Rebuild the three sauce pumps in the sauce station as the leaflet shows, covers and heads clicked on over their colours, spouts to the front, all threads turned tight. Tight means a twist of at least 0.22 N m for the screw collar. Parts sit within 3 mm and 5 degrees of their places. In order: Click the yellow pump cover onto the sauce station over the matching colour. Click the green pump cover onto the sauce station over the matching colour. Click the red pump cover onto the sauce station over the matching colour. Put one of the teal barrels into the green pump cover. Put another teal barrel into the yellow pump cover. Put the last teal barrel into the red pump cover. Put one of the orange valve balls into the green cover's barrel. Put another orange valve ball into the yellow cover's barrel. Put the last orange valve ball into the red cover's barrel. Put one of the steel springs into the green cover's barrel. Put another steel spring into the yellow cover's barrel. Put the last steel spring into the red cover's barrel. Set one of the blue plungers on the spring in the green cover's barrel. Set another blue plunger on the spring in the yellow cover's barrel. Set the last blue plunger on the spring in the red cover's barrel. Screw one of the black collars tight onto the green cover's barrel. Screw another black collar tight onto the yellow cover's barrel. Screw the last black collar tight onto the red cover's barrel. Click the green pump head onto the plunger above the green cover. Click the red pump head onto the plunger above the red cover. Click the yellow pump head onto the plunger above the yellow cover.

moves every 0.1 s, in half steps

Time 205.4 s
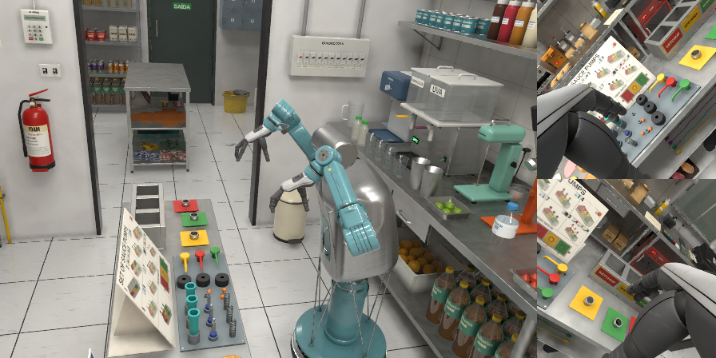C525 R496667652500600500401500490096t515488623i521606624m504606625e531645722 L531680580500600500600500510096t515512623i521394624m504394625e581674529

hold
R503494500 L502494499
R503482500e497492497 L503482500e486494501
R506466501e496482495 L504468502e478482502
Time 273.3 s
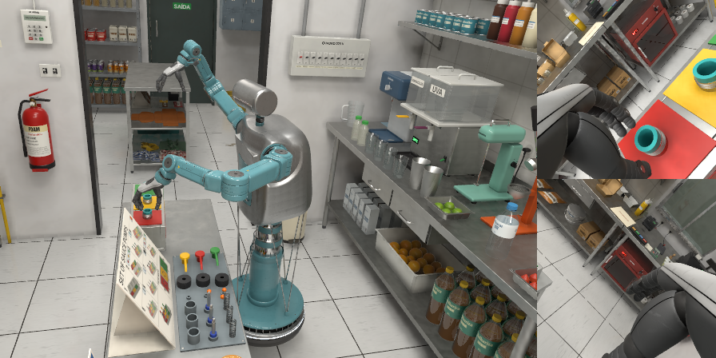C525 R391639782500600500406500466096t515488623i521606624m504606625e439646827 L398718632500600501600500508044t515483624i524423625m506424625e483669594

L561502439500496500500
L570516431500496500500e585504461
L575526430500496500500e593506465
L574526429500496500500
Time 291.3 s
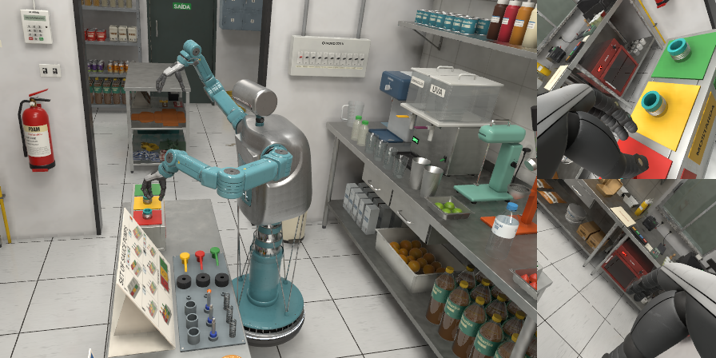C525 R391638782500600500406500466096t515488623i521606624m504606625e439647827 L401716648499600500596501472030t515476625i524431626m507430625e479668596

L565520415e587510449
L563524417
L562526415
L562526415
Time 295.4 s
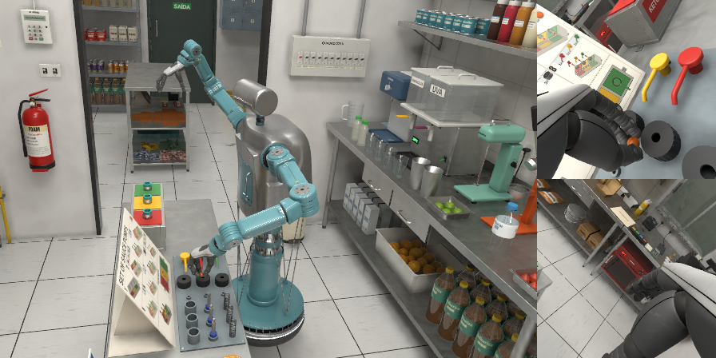C525 R391638782500600500406500466096t515488623i521606624m504606625e439646828 L457744570500600500596500472007t514463625i524441626m506441625e543674585

L429462574
L429466577
L427468575
L427468575
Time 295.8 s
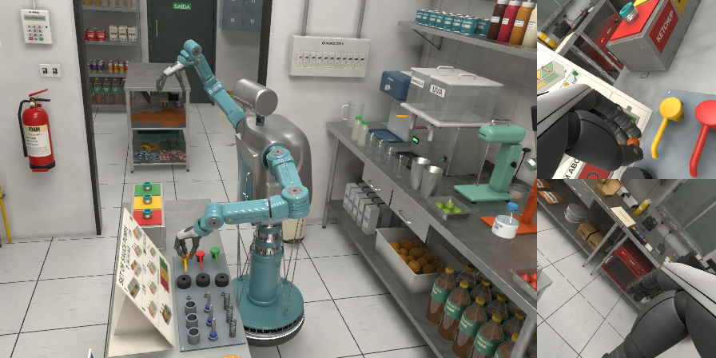C525 R391638782500600500406500466096t515488623i521606624m504606625e439646828 L444737584500600500596500472007t514464625i524441626m506441625e536675583

L427468575
L429468577e434498495
L427466575
L427466575t503488496i498509497
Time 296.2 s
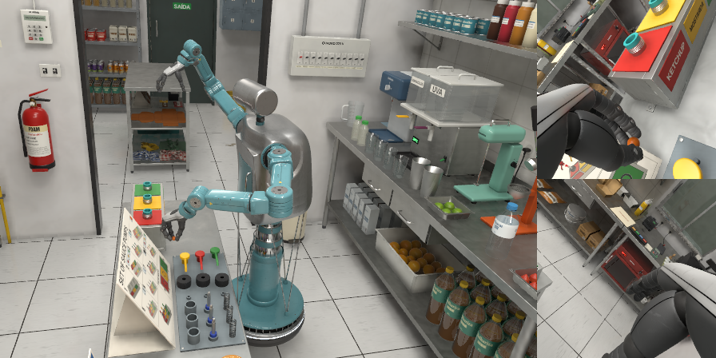C525 R391638782500600500406500466096t515488623i521606624m504606625e439646828 L426729602500600500596500472007t514464625i524441626m506441625e522675582

L429470574
L429468574
L427468575
L429468577e413486523
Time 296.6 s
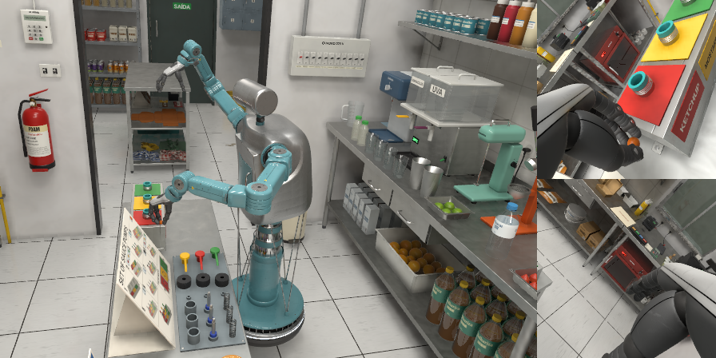C525 R391638782500600500406500466096t515488623i521606624m504606625e439646828 L411722618500600500596500472007t514464625i524441626m506441625e504675585

L429468574
L432472572
L440482565
L451492551
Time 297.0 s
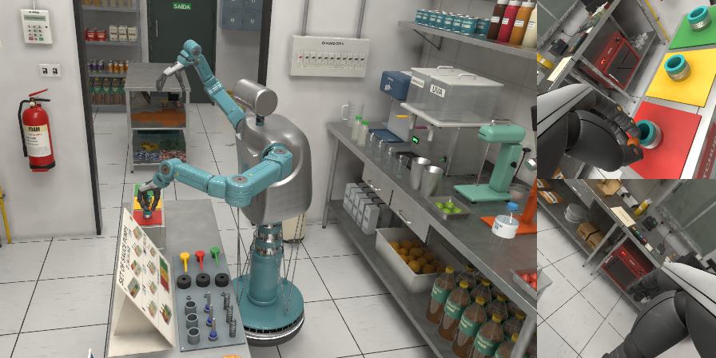C525 R391639782500600500406500466096t515488623i521606624m504606625e439646827 L397718633501600500596500472007t514464625i524441626m506441625e486673592

L469508531
L486520514
L498518504
hold
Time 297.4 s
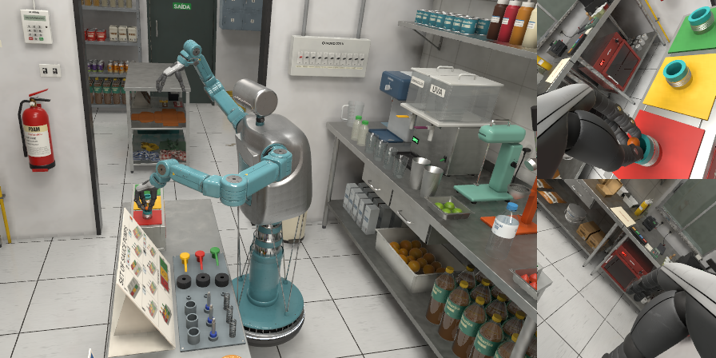C525 R391638782500600500406500466096t515488623i521606624m504606625e439646827 L395720636500600500596500472007t514464625i524441626m506441625e481674595

hold
L500500500
Lt502491497i498507497m500503498
Lt501497499i499502499m500501499
L500498497t500501500i500499500m500499500
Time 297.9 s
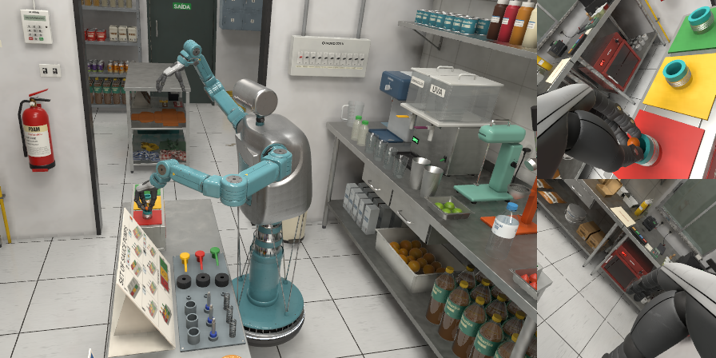C525 R391638782500600500406500466096t515488623i521606624m504606625e439646828 L395720636500600500596500472008t514464625i524441626m506441625e482674594

Lt500501500i500498500m500498500
Lt500502500i500498500m500498500
L500496500t500502500i500498500m500497500
L502492499t500506500i500494500m500494501
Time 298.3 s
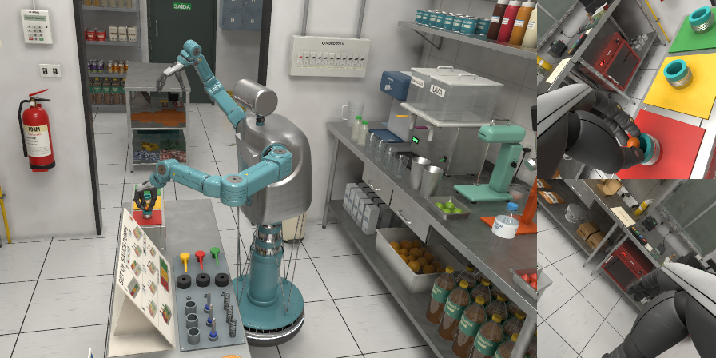C525 R391639782500600500406500466096t515488623i521606624m504606625e439646828 L395720636500600500596500472013t514467625i524439626m506439625e482674594

L508480494t501510499i500490499m500489500
L516470484t501513499i500487499m500486500
L533472465500502500500m500491500e541484477
L552486444500504500500t500506500i500495500m500496500e561490467
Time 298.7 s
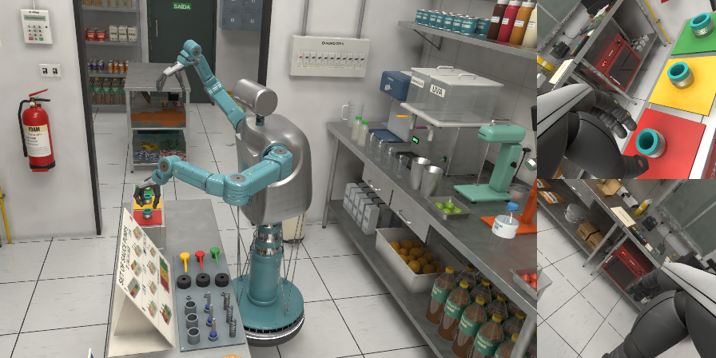C525 R391639782500600500406500466096t515488623i521606624m504606625e439646828 L398715632500600500596500471037t515478624i524427625m506425625e486672592

L566498430500504500500e580500462
L574508423500504500500e584506467
L576514422500504500500e591506472
L576516422500504497500
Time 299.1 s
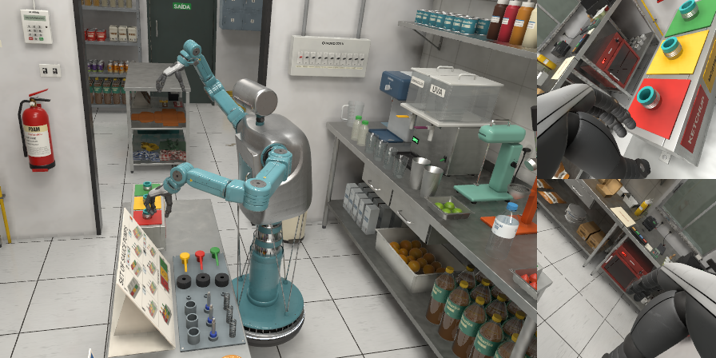C525 R391638782500600500406500466096t515488623i521606624m504606625e439646828 L413716616499600500595501469040t515481624i524425625m506425625e504672584

L577520421500504497500
L576520419500504500500
L574520420500504500500
L574520420502504499500
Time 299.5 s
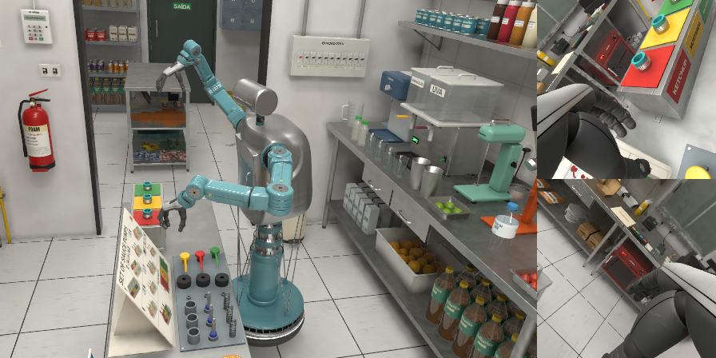C525 R391638782500600500406500466096t515488623i521606624m504606625e439646828 L430720599499600500594501466040t515481624i524425625m506425625e523674582

L574520420500504497500
L574520420499504498500
L576520422500506500500
L576522419
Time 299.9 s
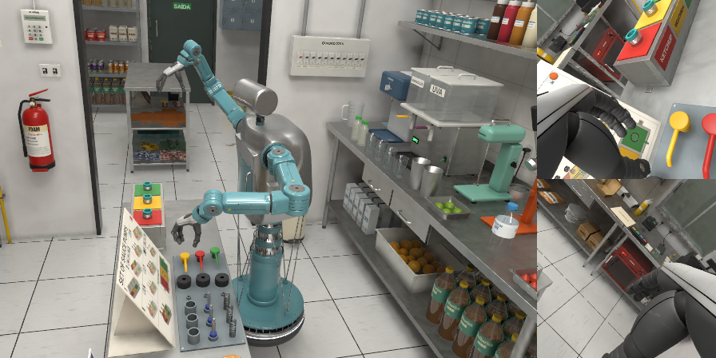C525 R391639782500600500406500466096t515488623i521606624m504606625e439646828 L446724582500600500593501463040t515481624i524425625m506425625e537673583

L574522420499504498500
L576522422499504498500
L576520422500504500500
L574522420500504500500
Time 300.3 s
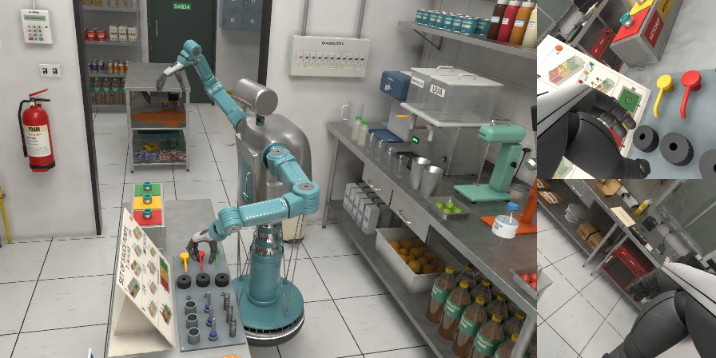C525 R391639782500600500406500466096t515488623i521606624m504606625e439646828 L460728567500600500592500460040t515481624i524425625m506425625e545672585

L574524420499504498500
L573526422499504498500
L568526428499504498500
L558528439499504498500
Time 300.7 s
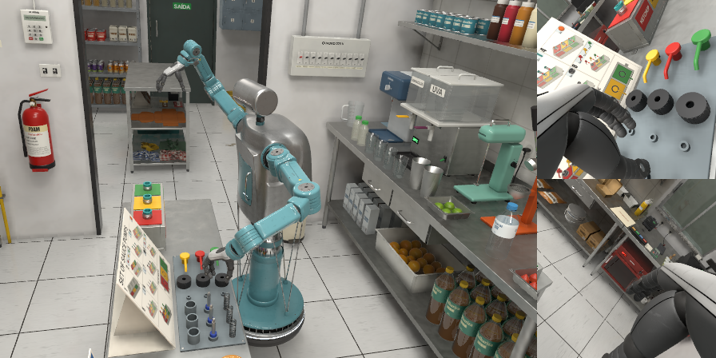C525 R391638782500600500406500466096t515488623i521606624m504606625e439646828 L476733550500600501591501458040t515481624i524425625m506425625e545672585

L541528458499504498500
L524526475
L510516490
hold
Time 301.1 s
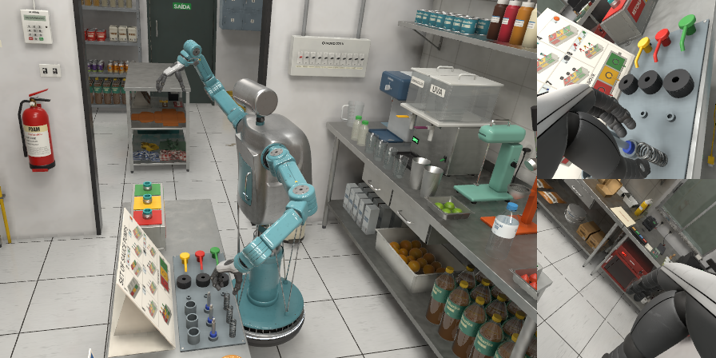C525 R391639782500600500406500466096t515488623i521606624m504606625e439646828 L483739542500600500590500456040t515481624i524425625m506425625e542674584

hold
hold
L499516498t500495500i500505500m500505500
L496532498
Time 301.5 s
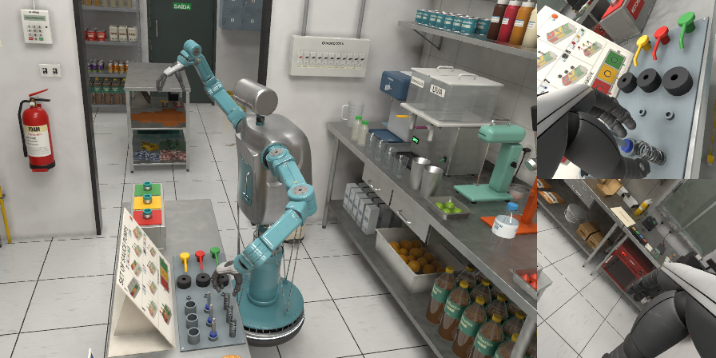C525 R391638782500600500406500466096t515488623i521606624m504606625e439646828 L483741542500600500590500456036t515479624i524427625m506427625e541674584

L496536498t500495500i500505500
L499530498t500496500i500505500m500505500
L500520500t500496500i500505500m500505500
L498512501t500496500i500505500
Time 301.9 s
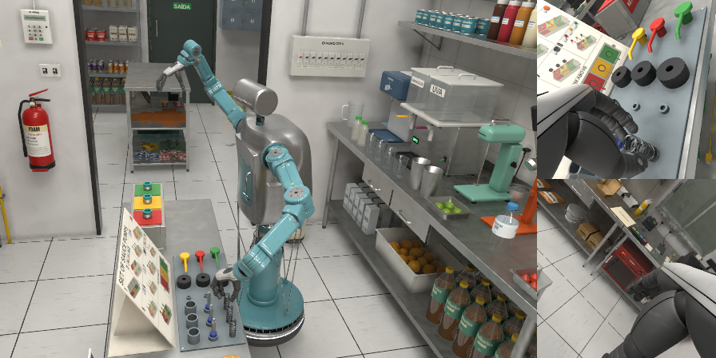C525 R391638782500600500406500466096t515488623i521606624m504606625e439646828 L483747542500600500590500456025t515474624i524434625m506433625e539676584

Lt500496500i500505500m500505500
Lt500496500i500505500m500505500
Lt500496500i500505500m500505500
Lt500496500i500506500m500505500
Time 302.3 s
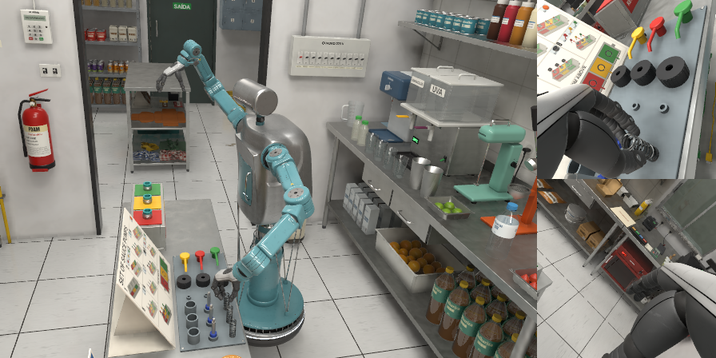C525 R391638782500600500406500466096t515488623i521606624m504606625e439646828 L483747542500600500590500456016t515470624i524439626m506439625e539677584

Lt500498500i500506500m500505500
L500498500t500501500i499500500m500505500
L500482500t500496499i499503499m500501499
L501460502t501490497i499504498m500501498
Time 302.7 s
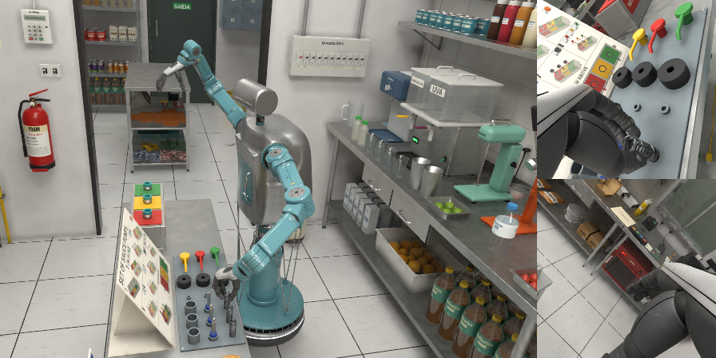C525 R391639782500600500406500466096t515488623i521606624m504606625e439646828 L483745542500600500590500456014t515471625i524441626m506442625e539676584

L498440504500498500500t501487497i499506498m500502498
L493430511500496500500
L477436532501492502500m500504499
L462448557501490502500
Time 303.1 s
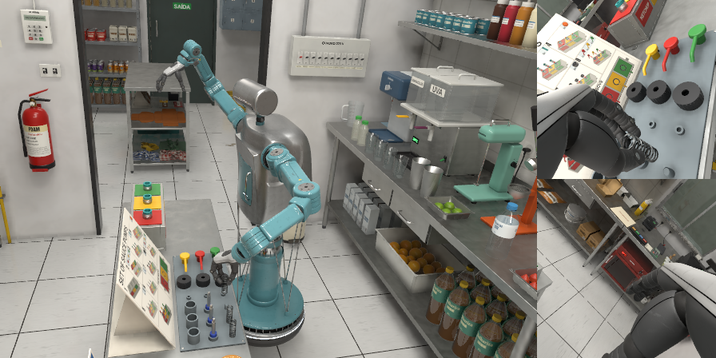C525 R391638782500600500406500466096t515488623i521606624m504606625e439646828 L480731546500600500592500460013t515468624i524441626m506441625e545672585

L449464576500488500500i499506498
L442474587500486500500t502489497i498507498m500505498
L439482589501486502500t502487496
L439486592501486502500i498508497m500506497
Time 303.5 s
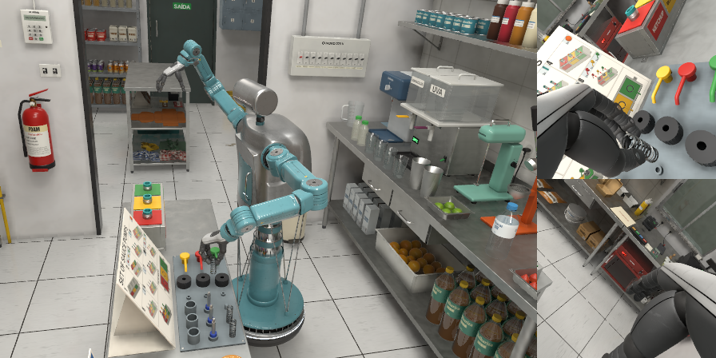C525 R391639782500600500406500466096t515488623i521606624m504606625e439646828 L467726565500600499595500469012t515468624i524441626m506441625e551669587

L439486592503486500500
L439484592503484500500
L439486592501484502500m500505498
L439486592500486500500
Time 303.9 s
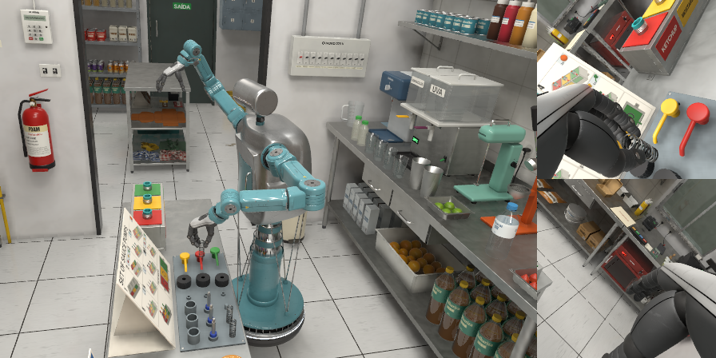C525 R391638782500600500406500466096t515488623i521606624m504606625e439646828 L454723584500600499598500480012t515468624i524441625m507442625e549669586

L437484591500486500500
L437484591501486502500
L439486589501486502500
L440486591503484500500e422520487
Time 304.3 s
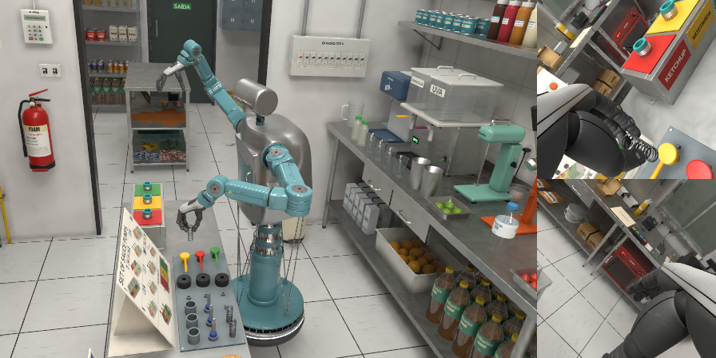C525 R391638782500600500406500466096t515488623i521606624m504606625e439646828 L441720604500600500599500490012t515468624i524441625m507441625e537674583

L437484591503484500500e407516491
L437484591500486500500e398514496
L440486591500486500500
L440486591500486500500
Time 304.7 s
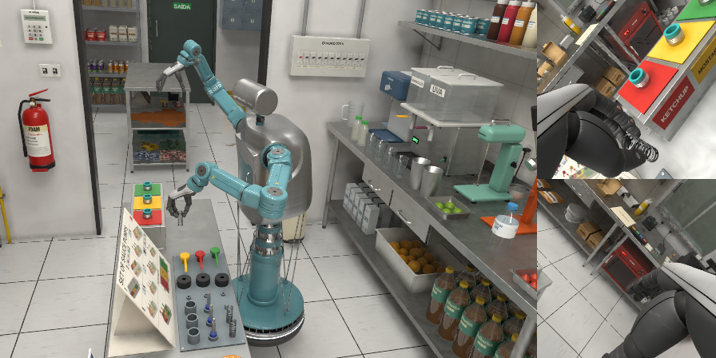C525 R391639782500600500406500466096t515488623i521606624m504606625e439646828 L428717623500600500600500500012t515468624i524441625m507441625e516677583

L437486591501486502500
L437484591501484502500
L440486591500484500500
L440486591498486501500e385492556
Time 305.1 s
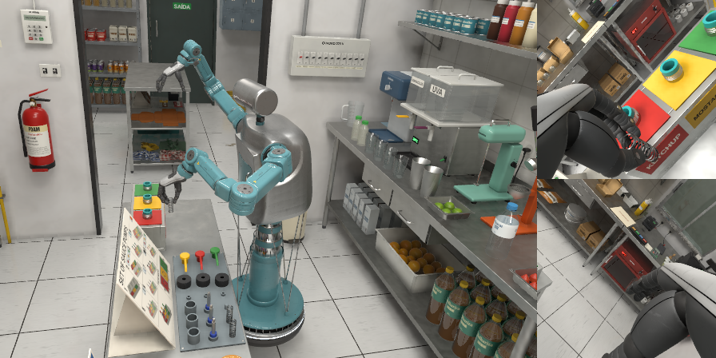C525 R391639782500600500406500466096t515488623i521606624m504606625e439646828 L415713643500600500599500512012t515468624i524441625m507441625e490680590

L439486592498486501500
L437484591500486500500
L439484589500486500500
L440486591501486502500
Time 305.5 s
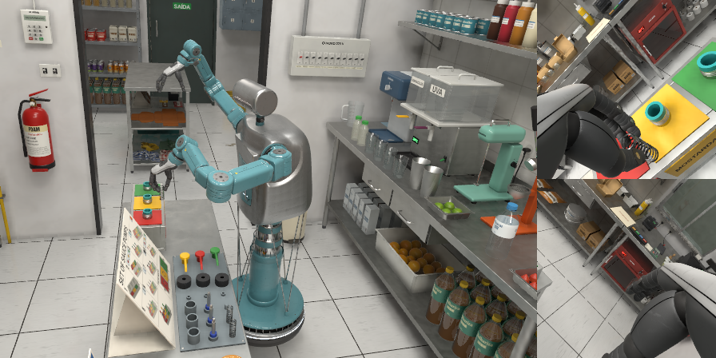C525 R391638782500600500406500466096t515488623i521606624m504606625e439646827 L402710662500600500597500522012t515468624i524441625m507441625e468677606

L439486592501486502500e427480591
L439486592498486501500
L439484589498486501500
L440488588501488502500
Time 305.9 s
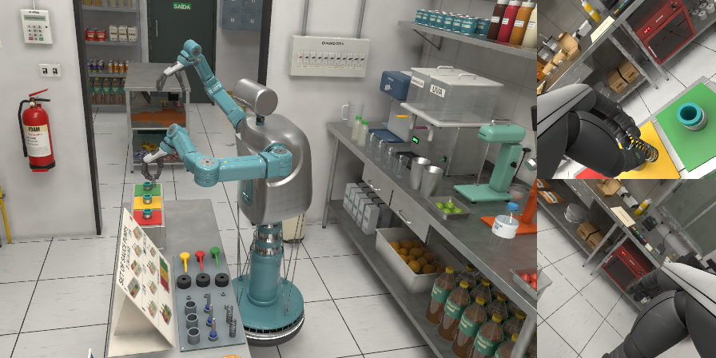C525 R391639782500600500406500466096t515488623i521606624m504606625e439646828 L389707682501600500595499533012t515468624i524441625m507441625e454673627

L444492583501488502500e464476605
L452498574500488503500e475466596
L465508552500492503500e486470568
L479518528501496502500e492482540
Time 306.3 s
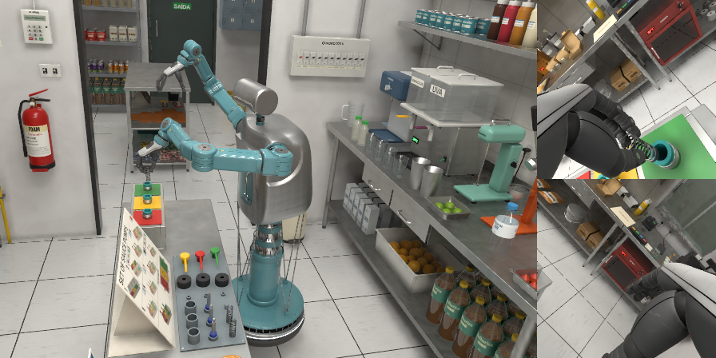C525 R391639782500600500406500466096t515488623i521606624m504606625e439646828 L380708696500600500592500539012t515468624i524441625m507441625e449667647

L489514509501498502500e497492515
hold
Li499507498m499505498
hold
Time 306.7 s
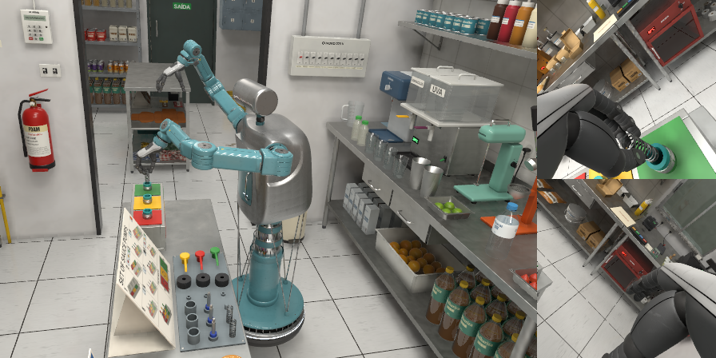C525 R391638782500600500406500466096t515488623i521606624m504606625e439646828 L379709697500600500592500540012t515468624i524441626m506441625e448666649

hold
L500508497501500502500t501489497i499506498m500504498
L500514497503500503500t501491498m500503499
L500516497
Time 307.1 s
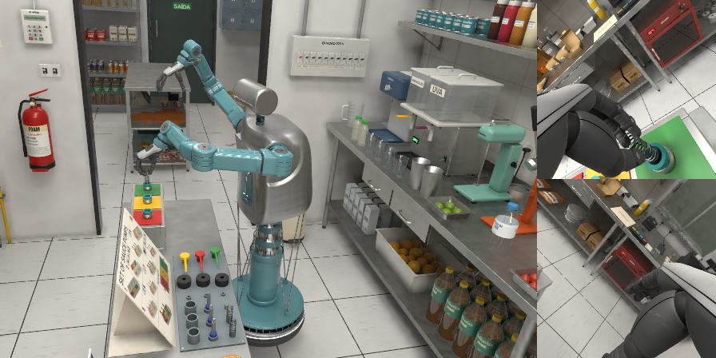C525 R391638782500600500406500466096t515488623i521606624m504606625e439646828 L379710696499600501592501540012t515468624i525441626m506441625e448667648

L500516500501500502500
Li498505498
L500504500
hold
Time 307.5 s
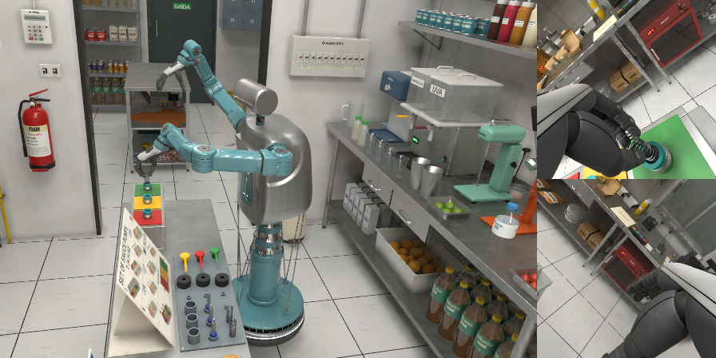C525 R391638782500600500406500466096t515488623i521606624m504606625e439646828 L379713696498600502592501540012t515468624i524440626m506441625e448669647

hold
L500518500
L500534500
L500538500
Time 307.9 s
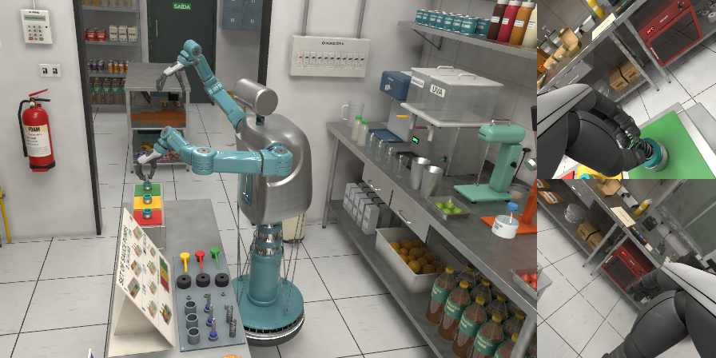C525 R391639782500600500406500466096t515488623i521606624m504606625e439646828 L379717696498600502592501540012t515468624i524440626m506441625e448671647

L500530500
L500516500
hold
hold
Lt501493498i499504499m500503499
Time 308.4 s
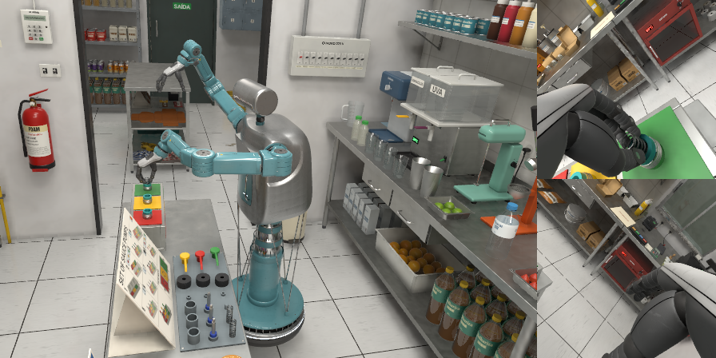C525 R391638782500600500406500466096t515488623i521606624m504606625e439646828 L379720696498600501592501540012t515468624i524440626m506441625e448673647

L500498500t500498500i500501500m500501500
Lt500501500i500499500m500499500
Lt500501500i500499500m500499500
L500496500t500502500i500498500m500498500
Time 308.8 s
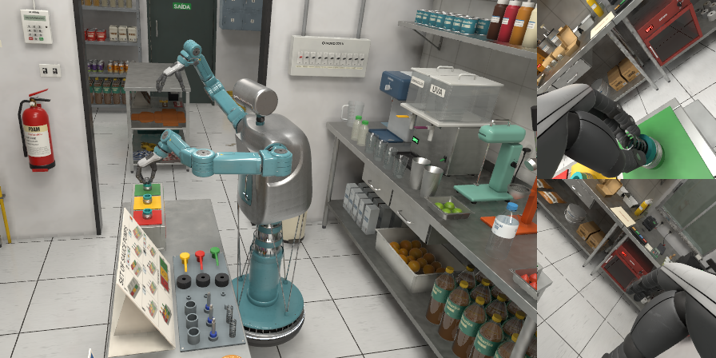C525 R391638782500600500406500466096t515488623i521606624m504606625e439646828 L379720696498600502592501540016t515470625i525439626m506440625e448673647

L502492499t500502500i500497500m500497500
L506480492500498500500t500505500i500494500m500493500
L512468480t500510500i500489500m500488500
L527470457500496500500i499489500m500489500e510478450
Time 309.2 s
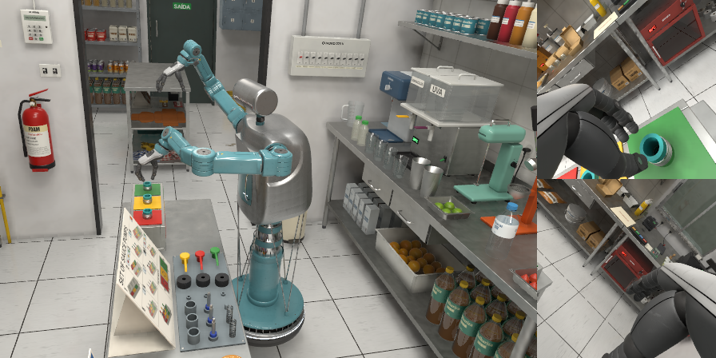C525 R391639782500600500406500466096t515488623i521606624m504606625e439646828 L381715693497600502591502541031t515477625i525431626m506431626e449671645

L542480434499494498500
L552492418500492497500
L558500410502492499500
L560506406499492498500e543502407
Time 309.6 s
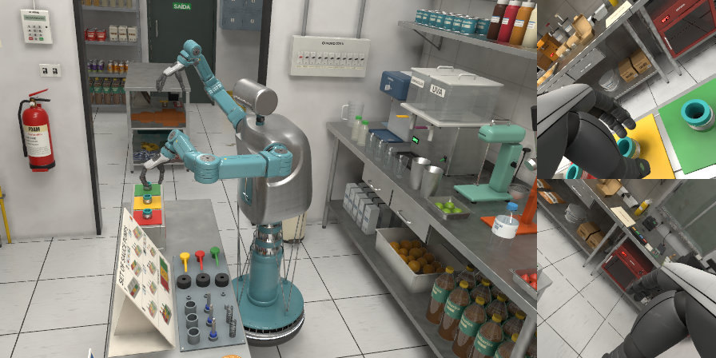C525 R391639782500600500406500466096t515488623i521606624m504606625e439646828 L392714676497600502589501546040t514481625i524425626m506426626e454670627

L560510406499492498500e548500414
L560512406499490498500
L560514406500490497500
L560514406500492497500
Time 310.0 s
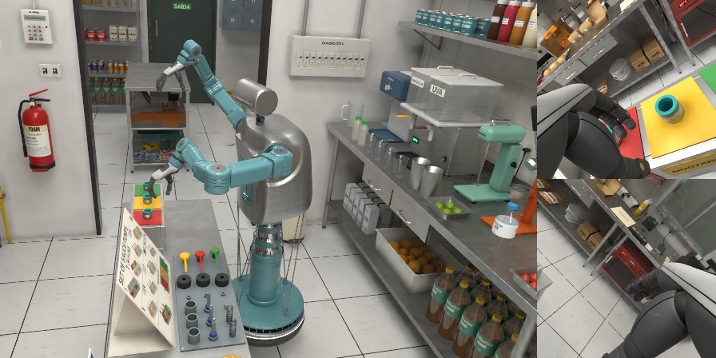C525 R391639782500600500406500466096t515488623i521606624m504606625e439646828 L405716656498600501586501552040t514481625i524425626m506426626e466671608

L560514406500492497500e575506428
L560514406499492498500e580502434
L559514408499492498500e585502440
L559514408499492498500e592504445
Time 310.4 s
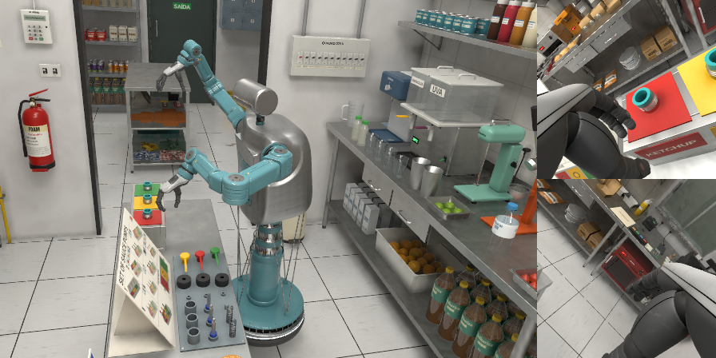C525 R391638782500600500406500466096t515488623i521606624m504606625e439646828 L418719636498600501582501557040t514481625i524425626m506426626e483672593

L559514408499492498500
L560514406500492497500
L559512408502492499500
L559512408500490500500
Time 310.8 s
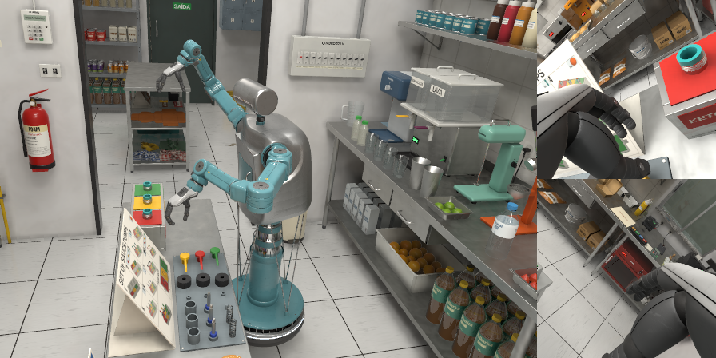C525 R391639782500600500406500466096t515488623i521606624m504606625e439646828 L429721618499600501580500561040t514481625i524425626m506426626e505674584

L560514409499490498500
L559514408499492498500
L559514408500492500500
L560514406500492500500
